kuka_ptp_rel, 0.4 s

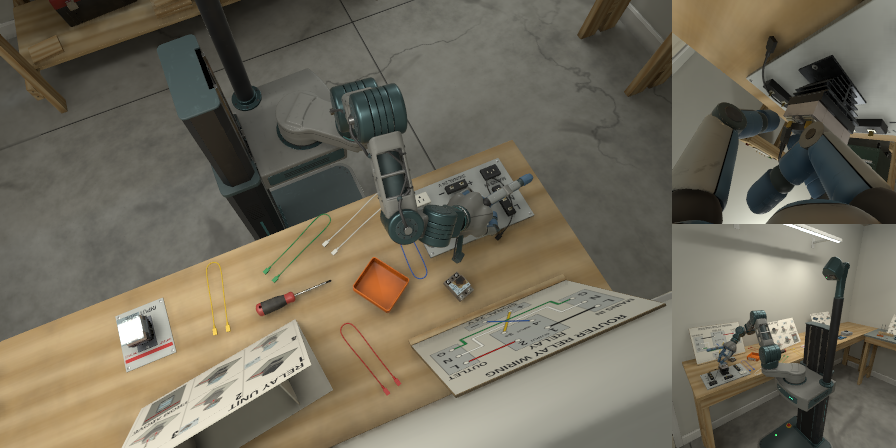R joints 44 54 34 102 -66 42 -144, 382 -445 957, 71 17 -68, -13 98 11, 18, tips 0 -19 158, -24 0 99, 0 18 158, -126 0 136. Torso joints 573. Base. Camera -63 -754 1996, 8 38 -92, 92 -38 -7

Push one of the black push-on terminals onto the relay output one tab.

PTP_REL {A1 -0.02, A2 0.08, A3 -0.10, A4 0.11, A5 -0.03, A6 0.02, A7 -0.05}
GRIP(24.5)
SET_middle({middle_x 0.0, middle_y 10.2, middle_z -0.2})
